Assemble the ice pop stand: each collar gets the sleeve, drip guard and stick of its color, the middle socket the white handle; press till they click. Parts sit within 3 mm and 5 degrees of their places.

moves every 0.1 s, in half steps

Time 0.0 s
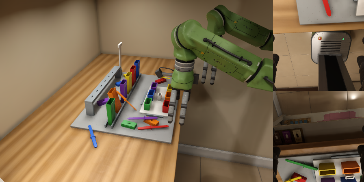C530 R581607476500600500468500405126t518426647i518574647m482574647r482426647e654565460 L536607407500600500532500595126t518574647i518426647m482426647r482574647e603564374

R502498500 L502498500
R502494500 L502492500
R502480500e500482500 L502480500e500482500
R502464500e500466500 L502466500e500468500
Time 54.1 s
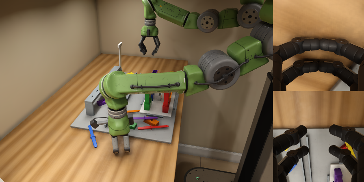C530 R517604546500600500597500476032t518476647i518524646m482524647r482476647e585555511 L485640392504600501486500599000t518506630i518496630m482494628r482506629e560566397

hold
L502494500m500510494r500490494
L502468500500494498500t500491495
L501438504497486497500
L496412517494470493500
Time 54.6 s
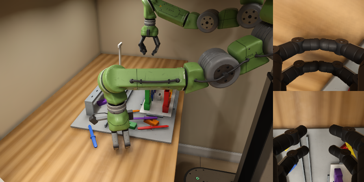C530 R517604546500600500597500476032t518476647i518524646m482524647r482476647e585555511 L485633392505600500481501598000t518506630i518496630m482494629r482506629e560564397

L492402537494454491500
L484416567492444490500
L477440595489438486500
L472454608487436486500
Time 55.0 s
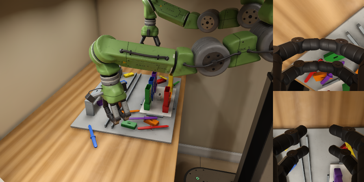C530 R517604546500600500597500476032t518476647i518524646m482524647r482476647e585555511 L482616406513599497445510583000t518506630i518496630m482494629r482506629e551557402

L471460613487436486500t500495497i500508495m500505497r500495497
L473462612485438489500t500499499i500502499m500499500r500500499
L476462609484440491500r500501500
L479464601486448493500t500499499i500502498
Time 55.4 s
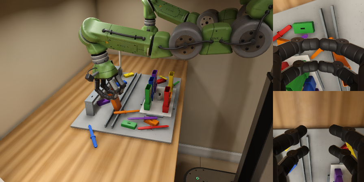C530 R517604546500600500597500476032t518476647i518524646m482524647r482476647e585555511 L476608430524597494415524547000t518507631i518495631m482493629r482507629e536548414

L480466590489458494500m500501500r500499500
L485472573491472498500
L489480552496484499500t500499499
L495488526
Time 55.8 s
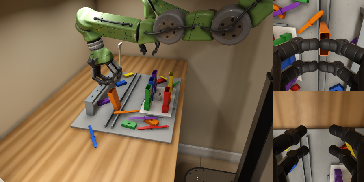C530 R517604546500600500597500476032t518476647i518524646m482524647r482476647e585555511 L472602447529595492408530524000t518507631i518495630m482493630r482507630e527540424

L499494506
Li500502499
Lt500499499
hold
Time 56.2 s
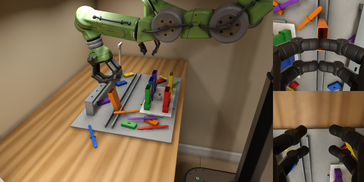C530 R517604546500600500597500476032t518476647i518524646m482524647r482476647e585555511 L472602448529595493408530524000t518508630i518495630m482493630r482507630e526540424

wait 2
L503498497
hold
L503498495
hold
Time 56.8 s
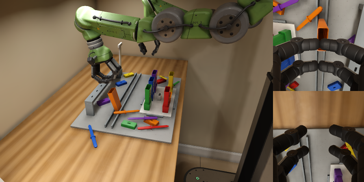C530 R517604546500600500597500476032t518476647i518524646m482524647r482476647e585555511 L472602448529595493408530524000t518508630i518495630m482493630r482507630e526540424

hold
Lt500501502i500500502m500499502r500501502
Lt500514511i500486511m500485512r500515512
Lt500540519i500458520m500460520r500540520
Lt500556514i500438514m500444515r500556515
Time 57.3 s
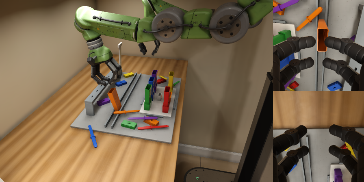C530 R517604546500600500597500476032t518476647i518524646m482524647r482476647e585555511 L472602448529595493408530524027t518523643i518481642m482478642r482522642e526540424

Lt500548505i500444504m500449505r500551505
hold
Lt500513498i500487497m500485497r500514497
Lt500506498r500505498
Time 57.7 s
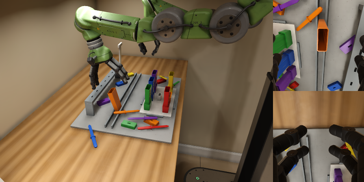C530 R517604546500600500597500476032t518476647i518524646m482524647r482476647e585555511 L472602448529595493408530524126t518572648i518426647m482428648r482572648e526540424

Lt500503499
L504508499t500489500i500506500m500505500r500496500
L504528499t500487500i500512500m500511500r500489500
L503530497t500489500i500511500m500511500r500488500
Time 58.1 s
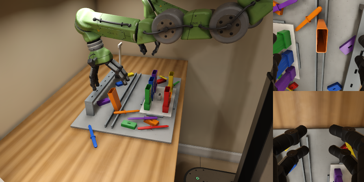C530 R517604546500600500597500476032t518476647i518524646m482524647r482476647e585555511 L472605448529595493408530524117t518565647i518432647m482432648r482568647e526541424

L503514497t500493499i500510499m500509499r500489499
Lt500495499i500510499m500509499r500489499
Lt500495500i500511500m500510500r500489500
Lt500495500i500512500m500511500r500488500
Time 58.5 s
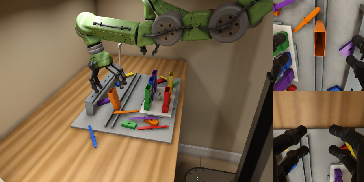C530 R517604546500600500597500476032t518476647i518524646m482524647r482476647e585555511 L472607448529595493408530524096t518557647i518445647m482444647r482553646e526542424

Lt500493500i500512500m500512500r500487500
Lt500493500i500511500m500511500r500488500
Lt500492500i500512500m500511500r500488500
Lt500492500i500512500m500512500r500488500
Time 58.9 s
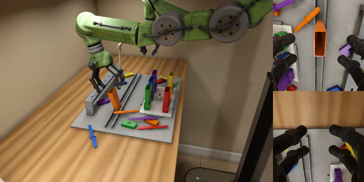C530 R517604546500600500597500476032t518476647i518524646m482524647r482476647e585555511 L472607448529595493408530524074t518549647i518459647m482458647r482539646e526543424

Lt500491500i500511500m500512500r500495500
Lt500491500i500505500m500505500r500495500
Lt500489500i500504500m500505500r500497500
Lt500499500
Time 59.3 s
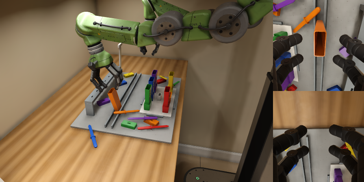C530 R517604546500600500597500476032t518476647i518524646m482524647r482476647e585555511 L472607448529595493408530524053t518537647i518468647m482467647r482532647e526543424

Lt500496499i500510498m500511498r500491498
L502500498t500498500i500502500m500502500r500499500
L503512497t500491500i500506500m500506500r500495500
L507526496498498502500t500489501i500508501m500508501r500492501
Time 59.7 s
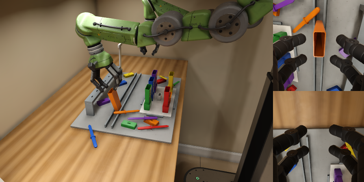C530 R517604546500600500597500476032t518476647i518524646m482524647r482476647e585555511 L472608448529595493408530524043t518532647i518473646m482473647r482528646e526543424

L509530496t500488500i500512500m500512500r500489500
L508526498t500488500i500512500m500512500r500489500
L506516499t500488500i500506500m500506500r500495500
Lt500495500i500500499m500500499r500496500
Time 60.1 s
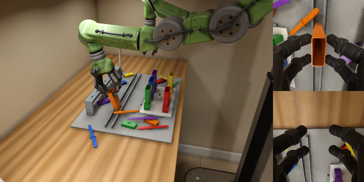C530 R517604546500600500597500476032t518476647i518524646m482524647r482476647e585555511 L473613448528596493407529523018t518517647i518483647m482483648r482517647e527546424

Li500503499m500504499r500499500
Lt500494497i500513495m500513495r500490496
Lt500488495i500522492m500522492r500483493
Lt500484492i500526488m500527488r500477489
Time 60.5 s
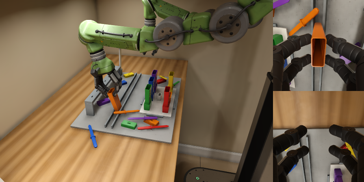C530 R517604546500600500597500476032t518476647i518524646m482524647r482476647e585555511 L473614448528596493407529523015t518516647i518485646m482484647r482516646e528547424

Lt500484493i500525489
Li500524489m500525489
hold
Lm500524489
L502498498
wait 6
L502496498
L510478506
L522454516500500502500
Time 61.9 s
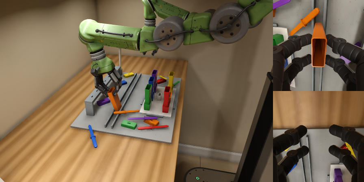C530 R517604546500600500597500476032t518476647i518524646m482524647r482476647e585555511 L474612448528596493407529523015t518515646i518485646m482485647r482515646e528546424

L540456526503498512500
L557470537507496525500
L568478541509494533500
L572468532512486538500
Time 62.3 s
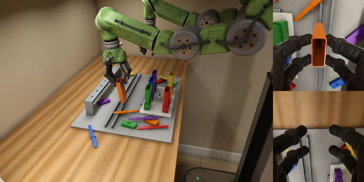C530 R517604546500600500597500476032t518476647i518524646m482524647r482476647e585555511 L483605456512599497403512521015t518515646i518485646m482485647r482515646e545555423

L578454518518476545500
L581444507521472549500
L586432500516482548500
L591424495507496541500
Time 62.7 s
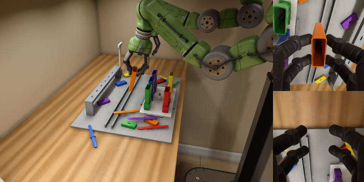C530 R517604546500600500597500476032t518476647i518524646m482524647r482476647e585555511 L499592459475596510403474504015t518515646i518485646m482485647r482515646e571569414

L600432501496518528500
L608448509484534510500
L611478519482528481500
L604510527485512460500
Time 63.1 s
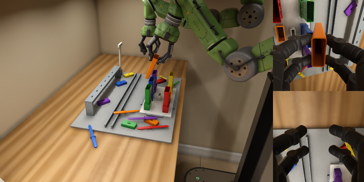C530 R517604546500600500597500476032t518476647i518524646m482524647r482476647e585555511 L522581460469595508408468522015t518515646i518485646m482485647r482515646e584565408

L581546524488504452500
L554572515488502455500
L528572506494500471500
L513556501499500486500
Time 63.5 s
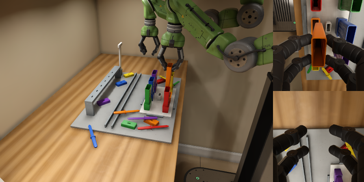C530 R517604546500600500597500476032t518476647i518524646m482524647r482476647e585555511 L535594464498600500403498525015t518515646i518485646m482485647r482515646e583560410

L506530499501500494500
L503510497500500498500
hold
hold
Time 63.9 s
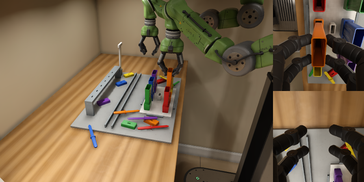C530 R517604546500600500597500476032t518476647i518524646m482524647r482476647e585555511 L535598464500600500403500525015t518515646i518485646m482485647r482515646e583563410

L502512502500500502500
L504526501
L504526499502500502500
L502520500
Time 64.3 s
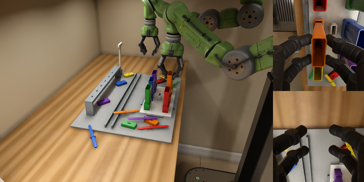C530 R517604546500600500597500476032t518476647i518524646m482524647r482476647e585555511 L536602465499600500403499525015t518515646i518485646m482485647r482515646e583567409

L502524498
L503532497
L502530498
L502526500
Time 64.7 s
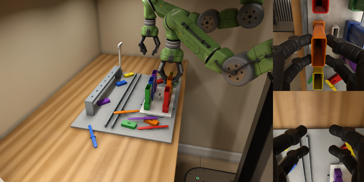C530 R517604546500600500597500476032t518476647i518524646m482524647r482476647e585555511 L536609465499600500403499525015t518515646i518485646m482485647r482515646e584571409

L502518498
L502510498
hold
hold
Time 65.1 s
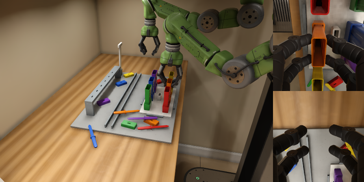C530 R517604546500600500597500476032t518476647i518524646m482524647r482476647e585555511 L536611465499600500403499525014t518515646i518485646m482485647r482515646e584573408

Lt500488495i500518493m500518493r500483493
Lt500496498i500506498m500506498r500494498
Lt500501500i500499500m500499500r500501500
Lt500501500i500499500m500499500r500501500
Lt500501500i500498500m500498500r500501500
Lt500502500i500498500m500498500r500502500
Lt500506500i500494500m500494500r500506500
Lt500507500i500493500m500493500r500507500
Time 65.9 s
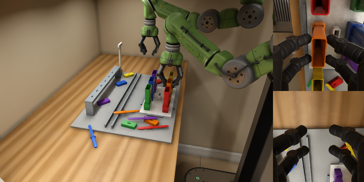C530 R517604546500600500597500476032t518476647i518524646m482524647r482476647e585555511 L536611464499600500403499525023t518520647i518481647m482481647r482519646e584573408

Lt500505500i500495500r500505500
Lm500497500
L502494498
L497472495500504500500
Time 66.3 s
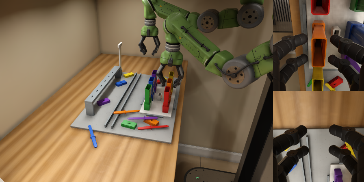C530 R517604546500600500597500476032t518476647i518524646m482524647r482476647e585555511 L536611465499600501403499525033t518525647i518476647m482475647r482524646e584573408

L485450489500510498500
L458448474501522496500
L428460458503534495500
L409478448505542493500
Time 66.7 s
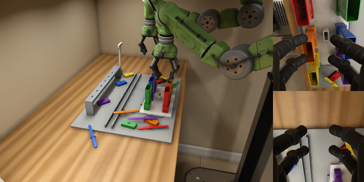C530 R517604546500600500597500476032t518476647i518524646m482524647r482476647e585555511 L527601459502600502408501540033t518525647i518476647m482475647r482524646e579564410

L404492445505546493500
L404500445505550495500
L405506447507550496500
L416528453509548496500
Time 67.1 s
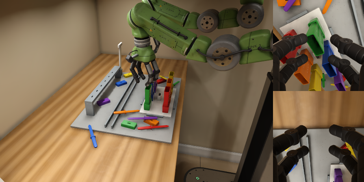C530 R517604546500600500597500476032t518476647i518524646m482524647r482476647e585555511 L505601448509599504429504570033t518525647i518476647m482475647r482524646e567558412

L434556461507546496500
L462576475508540498500
L488584490506532499500
L500574498504522501500
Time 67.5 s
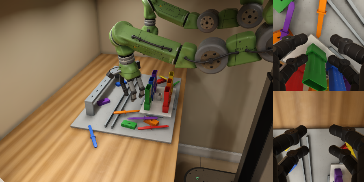C530 R517604546500600500597500476032t518476647i518524646m482524647r482476647e585555511 L496616442515599506453502588033t518525647i518476647m482475647r482524646e559561411

L504556501502514502500
L504530501
hold
hold
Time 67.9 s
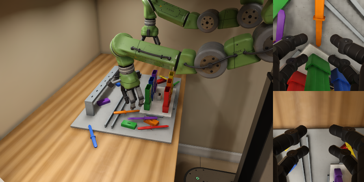C530 R517604546500600500597500476032t518476647i518524646m482524647r482476647e585555511 L496623443515599506458501591033t518525647i518476647m482475647r482524646e559564411

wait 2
Li500499500r500501500
Lt500507502i500493502m500493502r500507502
Lt500523505i500477504m500477504r500523505
Lt500537503i500461502m500461502r500539503
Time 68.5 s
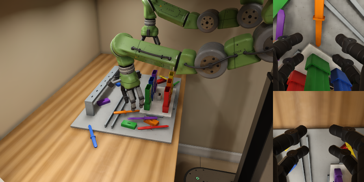C530 R517604546500600500597500476032t518476647i518524646m482524647r482476647e585555511 L496623443515599506458501591061t518539651i518462650m482462651r482538650e559565411

Lt500536499i500459498m500459498r500541498
Lt500528495i500471495m500471495r500529495
Lm500486496
hold
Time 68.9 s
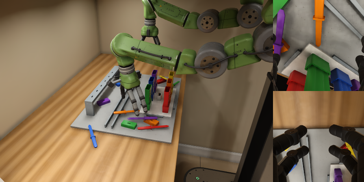C530 R517604546500600500597500476032t518476647i518524646m482524647r482476647e585555511 L496623443515599506458501591126t518573647i518427647m482427647r482573647e559565411

hold
Li500499500
Lt500494500i500504500m500502500r500497500
Lt500487500i500510500m500508500r500492500
Lt500488500i500513500m500511500r500488500
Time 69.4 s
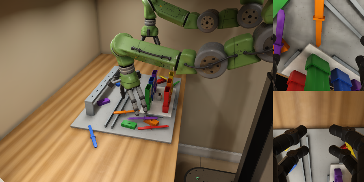C530 R517604546500600500597500476032t518476647i518524646m482524647r482476647e585555511 L496623443515599506458501591121t518568647i518431647m482430647r482570647e559565411

Lt500490500i500512500m500511500r500489500
Lt500494500i500512500m500510500r500489500
Lt500495500i500512500m500510500r500489500
Lt500496500i500512500m500510500r500489500
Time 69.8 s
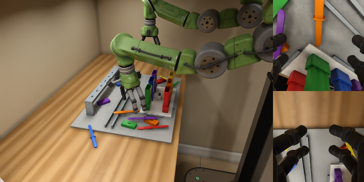C530 R517604546500600500597500476032t518476647i518524646m482524647r482476647e585555511 L496623443515599506458501591095t518557647i518446647m482443647r482556647e559565411

Lt500495500i500512497m500510500r500489500
Lt500493500i500512492m500510499r500489496
Lt500492500i500513487m500510495r500489492
Lt500491499i500512487m500511490r500488486
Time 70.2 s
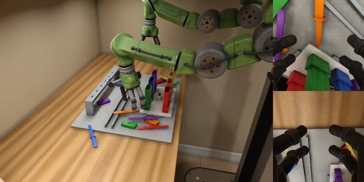C530 R517604546500600500597500476032t518476647i518524646m482524647r482476647e585555511 L496623443515599506458501591071t518549647i518463639m482456646r482541643e559565411

Lt500491495i500511491m500513485r500488487
Lt500491492i500510496m500511488r500489491
Lt500491489i500510499m500510493r500490497
Lt500489488i500505500m500510498r500490499
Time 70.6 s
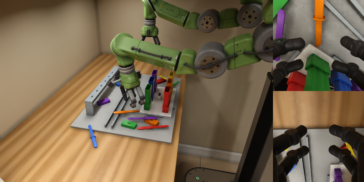C530 R517604546500600500597500476032t518476647i518524646m482524647r482476647e585555511 L496623443515599506458501591045t518537639i518476631m482471631r482527631e559565411

Lt500490492i500505500m500512500r500495500
Lt500492496i500505500m500505500r500495500
Lt500494499i500504500m500505500r500496500
Lt500495500r500496500
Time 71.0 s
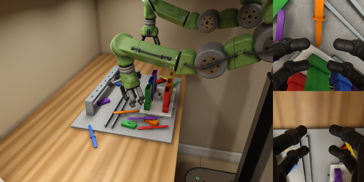C530 R517604546500600500597500476032t518476647i518524646m482524647r482476647e585555511 L496623443515599506458501591028t518526631i518482631m482480631r482520631e559565411

Lt500493500
Lt500494500
Lt500495500
Lt500499498i500504498m500505498r500496498
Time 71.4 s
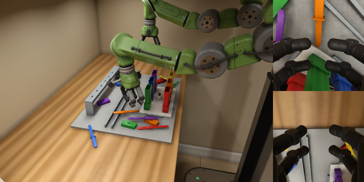C530 R517604546500600500597500476032t518476647i518524646m482524647r482476647e585555511 L496623443515599506458501591021t518519631i518482631m482482631r482518631e559565411

Lt500499500i500501500m500501500r500499500
L502502500t500499500r500501500
L502518498i500498501r500502501
L502532498
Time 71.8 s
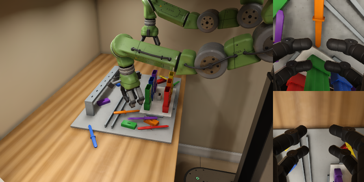C530 R517604546500600500597500476032t518476647i518524646m482524647r482476647e585555511 L496625443515599506458501591018t518518631i518483630m482483631r482517630e559565411

L502524498m500499500
L502508500
hold
hold
